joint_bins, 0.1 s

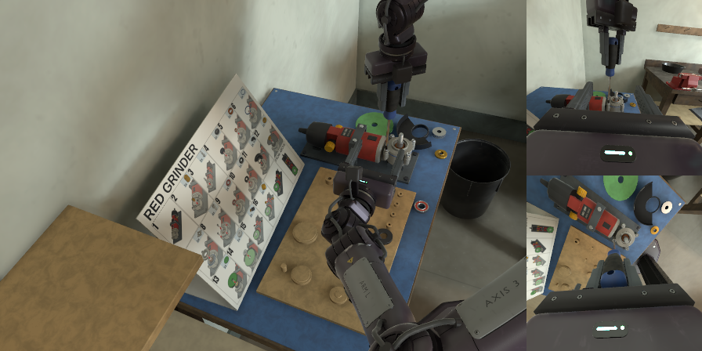R joints 111 44 -120 115 -68 10 32, 421 -174 221, -3 4 -100, -80 -60 0, 33. L joints 48 44 -94 94 4 40 -132, 412 -53 192, 0 -100 1, -100 0 0, 75. Torso joints 849. Base. Camera 268 607 898, 36 -55 -75, -90 -43 -12

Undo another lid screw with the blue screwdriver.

130 125 125 128 129 129 85 1 128 128 128 128 128 128 128 175 128 128 128 128
